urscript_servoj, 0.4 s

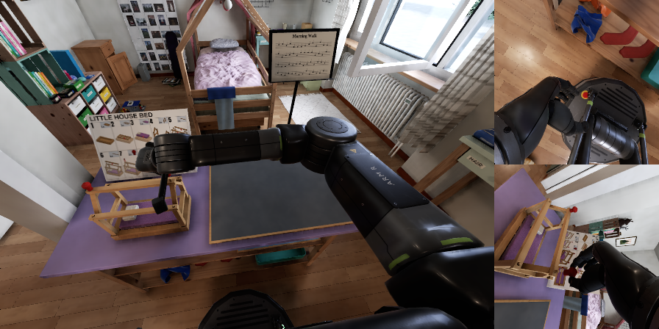R joints 85 2 -88 95 40 -62 19, 461 181 1038, 54 -7 -84, 26 96 8, 21, tips 14 30 124, 22 60 127, 4 73 125, -12 74 121, -28 75 109. L joints -34 19 -3 72 56 -31 36, 68 259 510, -6 -76 -65, -42 -57 71, 60, tips 15 -9 124, 21 -84 126, 4 -84 125, -12 -85 122, -28 -87 109. Torso joints 344. Base. Head -8 46. Camera 74 -9 1437, 68 -10 -73, -14 -99 0
servoj([1.4762, 0.0323, -1.5360, 1.6642, 0.7022, -1.0899, 0.3241]) # right
rq_move(199) # right
set_thumb([0.014, 0.030, 0.124]) # right
set_index([0.022, 0.060, 0.127]) # right
set_middle([0.004, 0.073, 0.125]) # right
set_ring([-0.012, 0.074, 0.121]) # right
set_little([-0.028, 0.075, 0.109]) # right
servoj([-0.5860, 0.3276, -0.0487, 1.2491, 0.9805, -0.5445, 0.6261]) # left
rq_move(95) # left
set_thumb([0.015, -0.009, 0.124]) # left
set_index([0.021, -0.084, 0.126]) # left
set_middle([0.004, -0.084, 0.125]) # left
set_ring([-0.012, -0.085, 0.122]) # left
set_little([-0.028, -0.087, 0.109]) # left
set_torso([0.344])
set_base([0.000, 0.000, 0.0000])
set_head([-0.1390, 0.8021])

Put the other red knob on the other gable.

servoj([1.4548, 0.0482, -1.5327, 1.6747, 0.6698, -1.0637, 0.3418]) # right
rq_move(239) # right
set_thumb([0.017, 0.043, 0.121]) # right
set_index([0.021, 0.047, 0.122]) # right
